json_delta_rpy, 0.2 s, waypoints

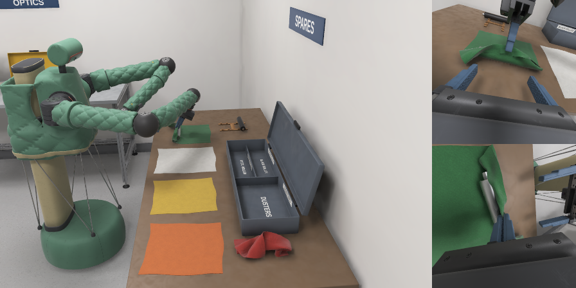R 678 -16 855, -46 -1 -89, -89 -2 46, 2. L 561 -12 857, 93 2 -38, 2 -100 0, 109. Base. Camera 849 -2092 1686, 2 91 -42, 100 -3 -2

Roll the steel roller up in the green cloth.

{"right": {"position": {"x": 12.7, "y": 0.0, "z": -2.1}, "rotation": {"roll": -0.5, "pitch": 5.0, "yaw": 0.0}, "grip": 0.00}, "left": {"position": {"x": 0.2, "y": 0.0, "z": -0.2}}}
